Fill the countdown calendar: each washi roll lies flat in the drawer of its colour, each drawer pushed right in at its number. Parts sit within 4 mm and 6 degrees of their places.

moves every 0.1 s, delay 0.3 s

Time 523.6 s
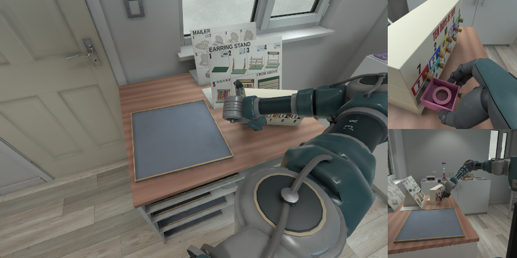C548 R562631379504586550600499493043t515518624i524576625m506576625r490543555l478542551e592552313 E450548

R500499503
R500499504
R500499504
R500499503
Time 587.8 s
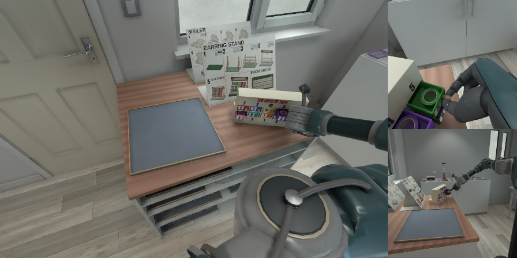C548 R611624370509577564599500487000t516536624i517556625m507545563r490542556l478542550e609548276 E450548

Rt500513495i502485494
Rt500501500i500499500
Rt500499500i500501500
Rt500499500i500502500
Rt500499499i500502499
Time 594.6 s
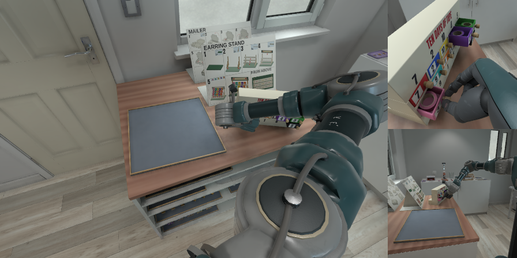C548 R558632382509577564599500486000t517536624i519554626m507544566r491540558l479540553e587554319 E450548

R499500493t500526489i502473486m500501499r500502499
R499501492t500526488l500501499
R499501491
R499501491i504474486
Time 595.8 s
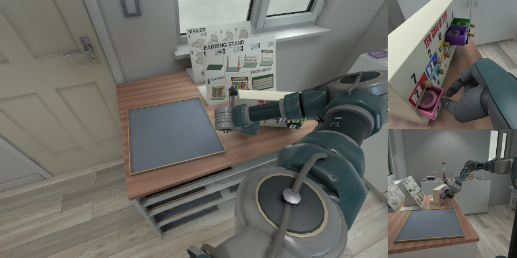C548 R557632378509576564599500486000t518537623i517554626m507545563r490543556l478542551e588554318 E450548

hold
hold
Rt500515495i502483493
Rt500503499i500497499
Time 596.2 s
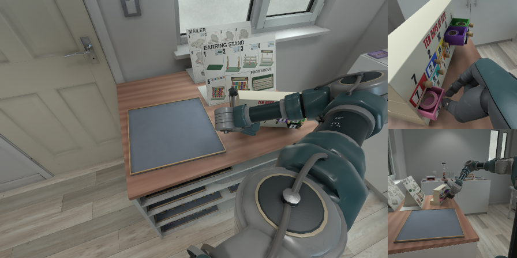C548 R557632377509576564599500486000t517537623i517554626m507545563r490543556l478542551e588554318 E450548

Rt500499500i501501500
Rt500499500i501501500
Rt500499500i500501500
Rt500498499i500501499
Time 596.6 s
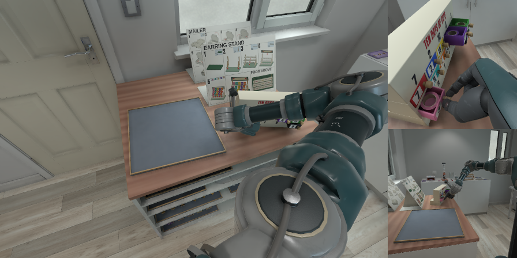C548 R557632377509576564599500486000t516536624i516555626m507545563r490543556l478542551e588554318 E450548

Rt499492500i499508499m500499503r500499502l500499502
Rt498489500i498511498m500500504r500499504l500499503
Rt498494501i498508500m500499508r500497505l501498506
Rt499499501i499503501r500499506l500499504
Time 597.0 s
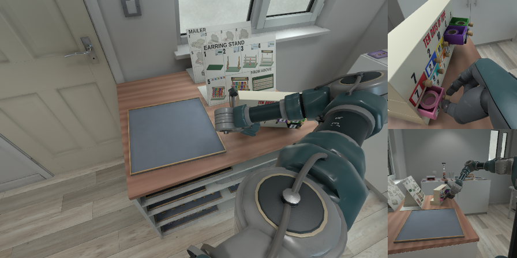C548 R557632377509577563599500487003t517534623i517558626m507545563r490543556l478542551e588554318 E450548

Ri500499501m500501504l500500502
Rm500500502r500501503l500500502
R500499498m500500502r500500502
R499498497r500500502
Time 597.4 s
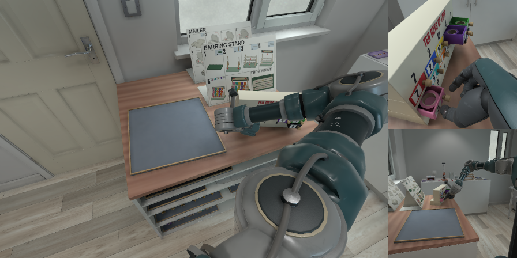C548 R557633377509577563599500487015t515526624i515568626m507544571r490540563l478540556e588554318 E450548

R499494495m499500502l500500502
R500489493500499500500
R501483494500497500500m500500501l501500501e512499488
R502477501500495500500e514500483
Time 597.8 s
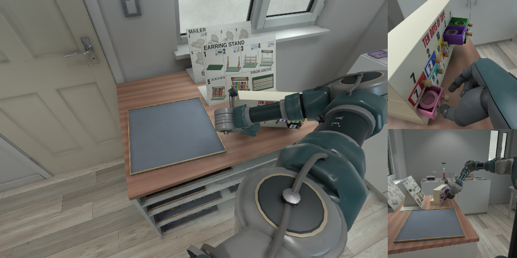C548 R557632376509577563599500487014t515527625i515567626m507544573r490540565l478540558e588554318 E450548

R503476510500494500500
R503485515
R503495513
R500499507
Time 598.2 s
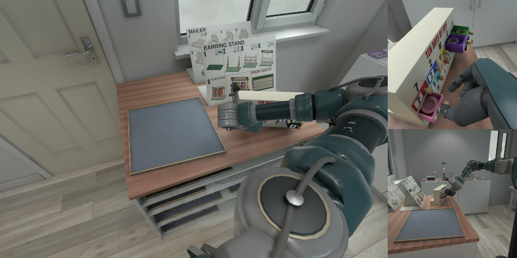C548 R558624376505577564600500492013t515527625i515567626m506544574r490541566l479540559e592553313 E450548

hold
hold
hold
R500501501501499500500
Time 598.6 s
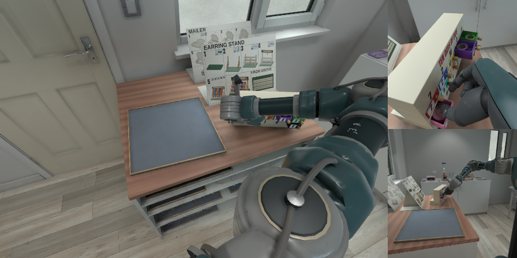C548 R558622381504577563600500494013t515527625i515567626m507544574r490541566l479540559e593553311 E450548

R500502503
R500502506
R500503508t500504500i500496500
R500503507t500506500i500494500
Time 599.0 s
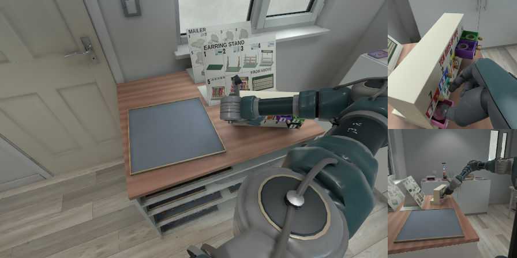C548 R558622381504577564600500494013t515527625i515567626m507544574r490541566l479540559e593553312 E450548

R500502504t500506500i500494500
R500500501t500505500i501494500
Rt500505500i501494500
R500499499t500505500i501494500
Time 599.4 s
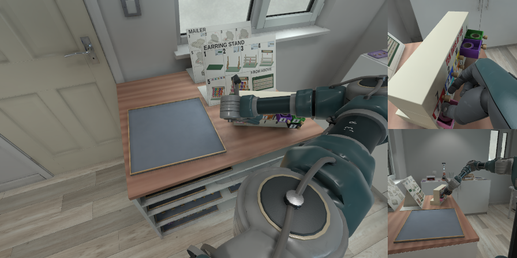C548 R559624384504577564600500495007t515531625i515562626m507544574r490541566l479540559e592553313 E450548

Rt500502499i500497499
Rt501512495i502488495m500500499r500500499l500500499
Rt502523491i504478490m500500497r500500497l500500497
Rt503529487i505473486
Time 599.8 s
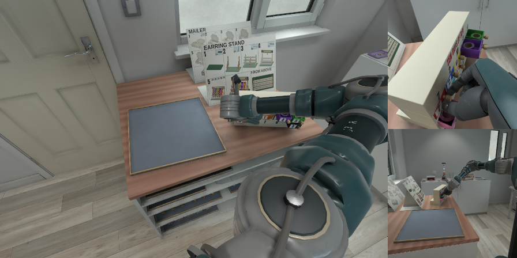C548 R559624385504577564600500495002t515534625i516558627m506544574r490541566l479540559e592553314 E450548

Rm500500497r500500497l501500498
Rm500500497r500500497l501501498
Ri505473487m500500497l500500498
Rm500500497r500500497l500500498
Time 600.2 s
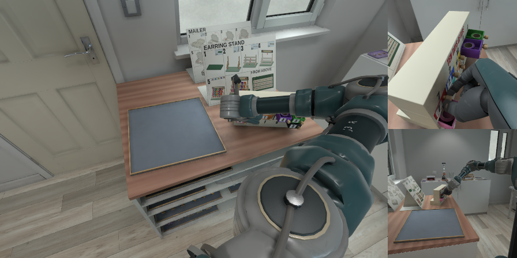C548 R559624385504577564600500495000t515536624i516556625m507544571r490540563l479540556e592553313 E450548

hold
Rm500500497r500501497l500501498
R500500498
R500501497m500500497l500501498
R500501496r499501498
R499500495
R499500493t502527488m500501499r499501499l500501499
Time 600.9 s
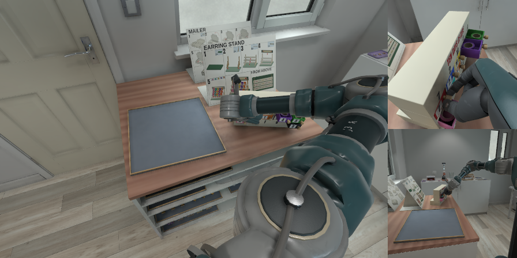C548 R559624385504577564600500494000t515536624i516556626m507544566r491541558l479541553e592553314 E450548

R500500493
R500500492
R500500492
R500500493
